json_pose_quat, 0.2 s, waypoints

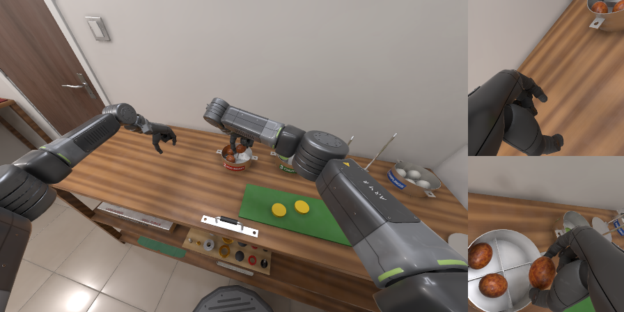R 615 -93 113, 0 -1 -100, 43 -90 0, 29, tips 15 15 124, 15 75 125, 7 44 66, -10 41 60, -21 41 54. L 671 228 97, 0 0 -100, -76 65 0, 35, tips 15 -12 124, 15 -81 125, 6 -43 74, -10 -40 66, -21 -39 60. Base. Head -6 39. Camera 111 -7 540, 73 -8 -68, -10 -99 1
{"right": {"position": [0.615, -0.093, 0.113], "rotation": [0.003, 0.976, 0.218, -0.003], "gripper": 0.029, "thumb": [0.015, 0.015, 0.124], "index": [0.015, 0.075, 0.125], "middle": [0.007, 0.044, 0.066], "ring": [-0.010, 0.041, 0.060], "little": [-0.021, 0.041, 0.054]}, "left": {"position": [0.671, 0.228, 0.097], "rotation": [0.001, 0.416, -0.909, 0.001], "gripper": 0.035, "thumb": [0.015, -0.012, 0.124], "index": [0.015, -0.081, 0.125], "middle": [0.006, -0.043, 0.074], "ring": [-0.010, -0.040, 0.066], "little": [-0.021, -0.039, 0.060]}, "base": [0.000, 0.000, 0.000], "head": [-0.102, 0.683]}

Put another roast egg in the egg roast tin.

{"right": {"position": [0.615, -0.094, 0.112], "gripper": 0.015, "thumb": [0.016, 0.022, 0.124], "index": [0.016, 0.069, 0.125], "little": [-0.021, 0.040, 0.054]}, "left": {"gripper": 0.036, "index": [0.015, -0.082, 0.125], "middle": [0.006, -0.044, 0.074]}, "head": [-0.103, 0.683]}
